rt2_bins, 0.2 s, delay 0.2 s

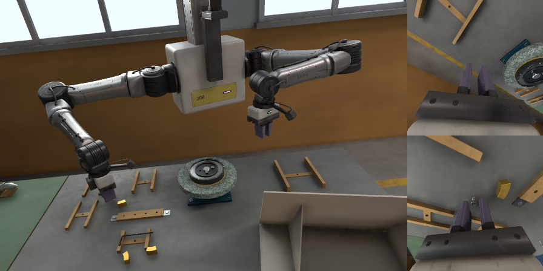R 299 -504 29, 0 0 -100, 96 27 0, 20. L 400 50 179, 0 1 -100, 21 -98 0, 16. Base. Camera 1073 -371 627, -83 26 -49, 34 94 -9

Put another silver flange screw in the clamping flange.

0 128 128 128 127 128 128 253 128 128 128 128 128 128 212 128 128 128
